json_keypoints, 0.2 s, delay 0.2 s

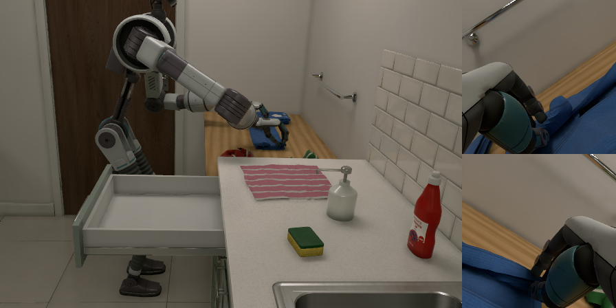R 709 13 841, 50 -1 -87, 87 -1 50, 8, tips 22 44 153, 30 73 155, 6 72 154. L 649 309 852, 50 -10 -86, -85 15 -51, 8, tips 21 -44 153, 29 -73 154, 6 -73 154. Base. Camera 317 -2087 1503, 6 94 -33, 100 -5 5
{"right": {"points": [648.8, 13.8, 944.6, 696.3, 12.8, 833.5, 720.8, 12.5, 847.6], "thumb": [21.6, 43.9, 153.1], "index": [29.9, 72.6, 154.6], "middle": [6.0, 72.5, 154.1]}, "left": {"points": [589.6, 320.2, 955.6, 637.4, 310.9, 845.0, 661.4, 306.5, 859.4], "thumb": [21.1, -44.0, 152.7], "index": [29.5, -72.9, 154.3], "middle": [5.8, -72.7, 154.0]}, "base": [0.0, 0.0, 0.000]}

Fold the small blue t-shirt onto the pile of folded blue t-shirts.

{"right": {"points": [645.0, 14.2, 946.5, 688.0, 13.3, 832.8, 721.7, 12.9, 852.2], "thumb": [21.5, 36.9, 153.3], "index": [29.9, 79.0, 154.8], "middle": [6.0, 78.9, 154.5]}, "left": {"points": [586.0, 320.6, 958.5, 629.1, 312.2, 845.1, 662.4, 306.1, 865.1], "thumb": [21.2, -37.0, 153.2], "index": [29.5, -79.6, 154.8], "middle": [5.8, -79.4, 154.4]}, "base": [-0.1, 0.0, 0.000]}
